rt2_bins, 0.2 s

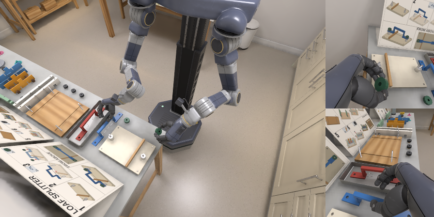R 532 -176 97, 62 -2 -78, -3 -100 0, 30, tips 15 24 124, 24 69 125, 7 70 125, -10 40 66, -22 39 59. L 479 113 142, 3 -74 -67, -97 -19 17, 22, tips 15 -29 124, 23 -65 125, 5 -66 125, -10 -43 56, -22 -42 51. Base. Camera 763 292 847, -48 -27 -84, -50 87 1

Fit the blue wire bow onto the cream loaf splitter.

0 128 129 128 128 128 128 175 128 128 128 128 128 128 128 128 128 128 128 128 128 128 128 128 128 128 128 128 128 236 128 128 128 128 128 128 128 128 128 128 128 128 128 128 128 128 128 128
